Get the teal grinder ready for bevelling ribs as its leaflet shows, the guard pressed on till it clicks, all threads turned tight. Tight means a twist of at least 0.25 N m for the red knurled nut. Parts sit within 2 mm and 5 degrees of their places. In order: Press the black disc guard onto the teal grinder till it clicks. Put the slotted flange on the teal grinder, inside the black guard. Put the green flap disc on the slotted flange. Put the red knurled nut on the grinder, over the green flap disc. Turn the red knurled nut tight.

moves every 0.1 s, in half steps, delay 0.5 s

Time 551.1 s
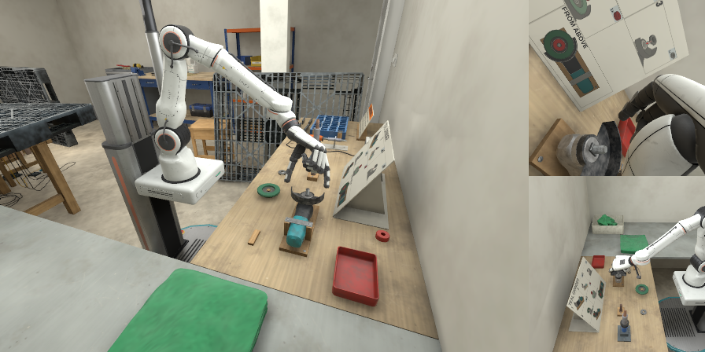C531 R534616441487588453592493462076t522500677i521632678m509562606r486557593l469555585e421504487

R470506594521500485500t500509494i501488483
R472510595523500487500t500510486i500495490
R470512596524502488500t501508484i501497491
R472514595525502490500t500503492
R472516592525502490500t501504493i500501503
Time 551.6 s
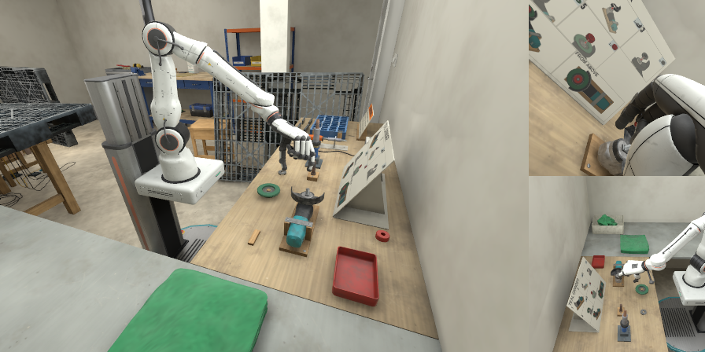C531 R527615467504595468587481455050t521516677i521614677m509562606r486557593l469555585e406502489

R474518585526502491500t501506494i500499505m500500498r500500499l501500498
R477518573525504493500t500501497i500499498m499500500r500500501l501500500
R484516557522506495500t500502503i501494496m500500499r500500499l500500499
R489516540517506496500t500508502i502489495m500500496r500500496l500501497
R494508521t501515497i502486494l501501496
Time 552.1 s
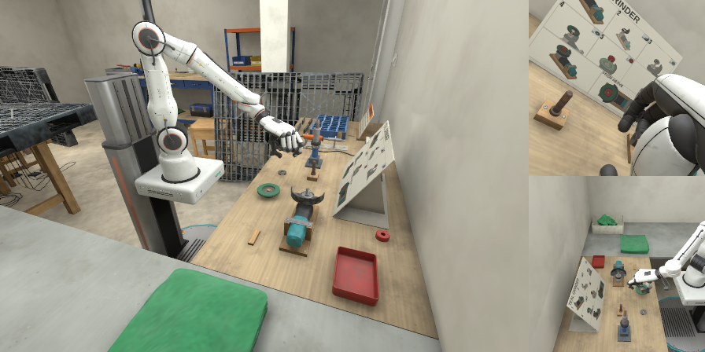C531 R520618494517598487584479449032t522529661i523603659m509562606r486557593l469555585e400501488

Rt501510496i502492496m500500495r500500496l501501496
Rt500490499i498511502m500500503r500500503l500500503
Rm500499505r500500503l500499504
Ri498510502m500500505
Rr500500502
